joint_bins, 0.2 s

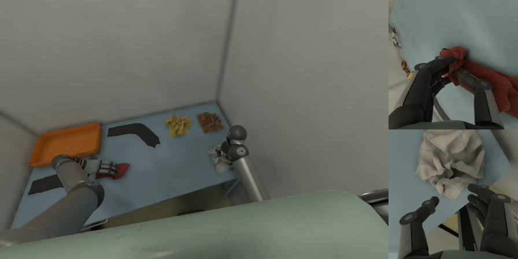R joints -6 5 -7 111 18 -105 115, 423 -234 905, 1 1 -100, -57 -82 -1, 57, tips 0 -38 145, 23 37 147, 0 37 147, -23 37 147. L joints 31 8 63 47 -2 -106 -143, 471 403 826, -2 -69 -73, 3 73 -69, 3, tips 0 7 143, 23 -6 145, 0 -13 147, -23 -5 145. Torso joints 909. Base. Head -9 54. Camera 126 -10 1625, 57 -9 -81, -15 -99 0

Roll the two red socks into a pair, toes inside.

128 128 128 128 128 128 128 116 128 128 128 128 128 128 128 128 128 128 128 128 127 127 126 132 128 128 129 0 128 128 128 128 128 128 128 128 128 128 128 128 128 128 128 128 128 128
